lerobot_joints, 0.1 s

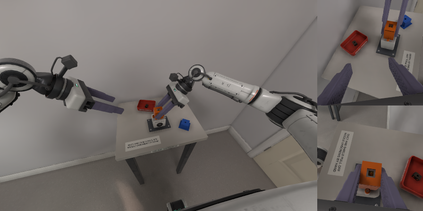R joints 67 44 -67 91 -75 70 -52, 499 -89 872, 0 65 -76, 100 2 1, 37. L joints 65 47 -51 111 -94 73 -8, 502 89 966, 29 -59 -75, -90 -44 -1, 80. Torso joints 298. Base. Camera 148 -18 1271, 70 -16 -69, -22 -98 0
{"right_j1.pos": 67.2, "right_j2.pos": 44.3, "right_j3.pos": -67.1, "right_j4.pos": 91.3, "right_j5.pos": -75.5, "right_j6.pos": 69.9, "right_j7.pos": -52.0, "right_grip.pos": 29, "left_j1.pos": 64.9, "left_j2.pos": 47.3, "left_j3.pos": -51.2, "left_j4.pos": 110.6, "left_j5.pos": -94.0, "left_j6.pos": 72.7, "left_j7.pos": -8.2, "left_grip.pos": 62, "t1.pos": 298.2, "forward.pos": 0.0, "left.pos": 0.0, "turn_left.pos": 0.0}

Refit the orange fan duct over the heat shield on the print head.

{"right_j1.pos": 65.8, "right_j2.pos": 43.7, "right_j3.pos": -68.0, "right_j4.pos": 90.4, "right_j5.pos": -76.4, "right_j6.pos": 68.9, "right_j7.pos": -52.9, "right_grip.pos": 21, "left_j1.pos": 65.0, "left_j2.pos": 47.0, "left_j3.pos": -51.3, "left_j4.pos": 110.1, "left_j5.pos": -93.9, "left_j6.pos": 72.9, "left_j7.pos": -8.4, "left_grip.pos": 62, "t1.pos": 297.0, "forward.pos": 0.0, "left.pos": 0.1, "turn_left.pos": 0.0}
